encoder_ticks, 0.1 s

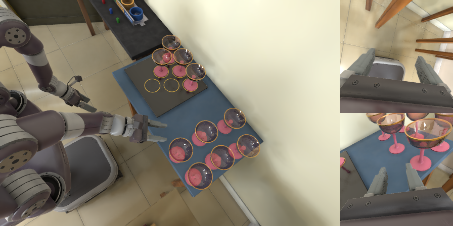R joints -15 -10 64 97 65 -49 151, 500 -233 858, 75 -52 -42, -57 -82 -1, 44. L joints 14 10 74 110 -40 -41 -149, 304 154 628, 40 -33 -85, 6 -92 39, 94. Torso joints 526. Base. Camera 367 -372 1515, 28 27 -92, 82 -56 9
1883,1929,2775,3156,2792,1490,3769,44,2210,2157,2885,3304,1591,1583,354,94,526,0,0,2048

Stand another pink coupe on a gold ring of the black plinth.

1893,1888,2779,3212,2837,1464,3773,44,2210,2156,2886,3305,1592,1583,354,94,525,0,0,2048
